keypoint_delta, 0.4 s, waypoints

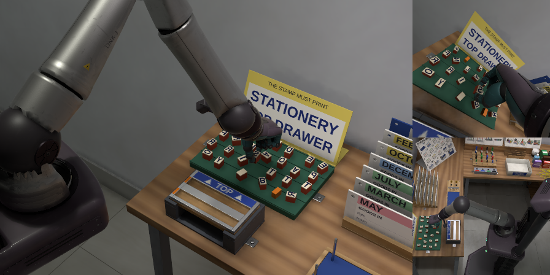R 91 1012 1063, 1 100 0, 55 0 84, 8, tips 15 29 124, 16 61 125, 6 44 70, -10 40 61, -21 40 55. Base. Camera 1087, -2 67 74, 100 3 0

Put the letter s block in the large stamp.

R478480399503500506494500493t502518495i502483494m500500496r500500497l500501498 B500500500
